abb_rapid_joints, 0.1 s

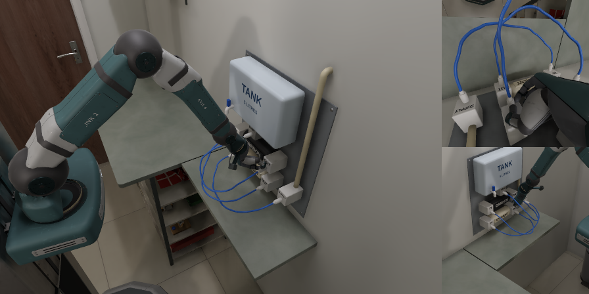R joints -10 46 105 -6 -123, 672 66 1055, 80 -38 -46, -11 66 -74, 3, tips 18 33 107, 19 57 107, 6 45 63. Torso joints 838. Camera 287 -561 1775, 26 71 -65, 94 -34 0
MoveAbsJ [-9.5,45.5,104.9,-6.0,-122.6], vmax, fine, tool0;
g_MoveTo 2.7;
Set_thumb [18.1,33.4,106.9];
Set_index [18.6,56.8,107.2];
Set_middle [6.3,45.4,62.8];
Set_torso [837.7];

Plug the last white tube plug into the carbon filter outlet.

MoveAbsJ [-9.3,46.9,101.8,-4.4,-122.8], vmax, fine, tool0;
g_MoveTo 0.0;
Set_thumb [19.8,55.3,92.8];
Set_index [23.3,36.3,91.7];
Set_middle [6.4,45.5,62.8];
